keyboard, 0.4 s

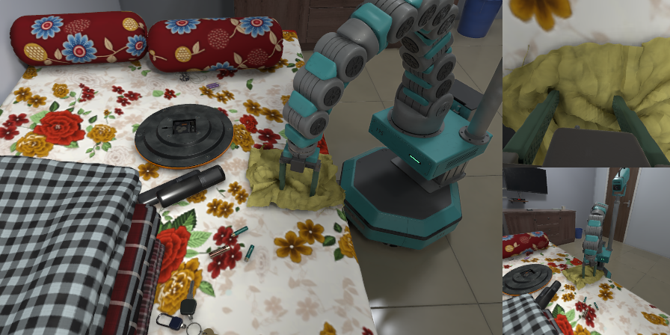R 114 757 689, 0 100 0, -95 0 31, 69. Camera 771, -1 70 71, 100 1 0

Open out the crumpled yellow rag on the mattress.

> d13 w7 e16
